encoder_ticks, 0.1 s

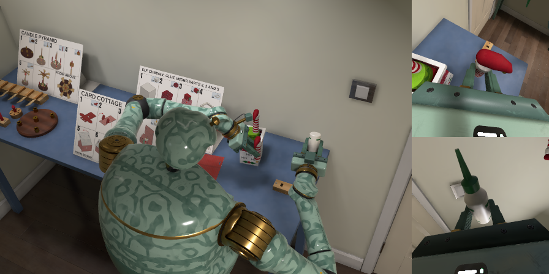R joints 26 37 -34 119 -9 -36 66, 570 -158 302, 94 33 7, -33 94 -1, 37. L joints 80 39 -89 104 -121 48 -6, 521 40 189, 33 -61 -72, -88 -48 -1, 22. Torso joints 362. Base. Camera -465 -582 1375, 54 48 -69, 62 -78 -6
2347,2468,1659,3407,1944,1636,2801,37,2961,2493,1040,3235,669,2595,1978,22,362,0,0,2048

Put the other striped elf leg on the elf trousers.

2347,2467,1659,3407,1944,1634,2801,31,2981,2577,1058,3257,748,2606,1899,13,362,0,0,2048
